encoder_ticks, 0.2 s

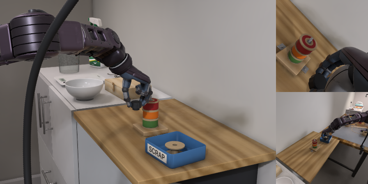R joints 117 53 -118 111 -107 53 -127, 532 -178 120, 0 0 -100, 98 21 0, 26, tips 13 19 104, 20 57 105, 6 57 105, -8 34 50, -18 33 45. Torso joints 593. Base. Camera 227 -1186 439, 28 92 -26, 96 -29 0
3374,2654,702,3309,826,2648,606,26,13,19,104,20,57,105,6,57,105,-8,34,50,-18,33,45,593,0,0,2048

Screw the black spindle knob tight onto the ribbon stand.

3379,2590,739,3217,939,2636,471,11,13,27,102,19,54,104,5,52,103,-8,34,49,-18,34,44,593,0,0,2048
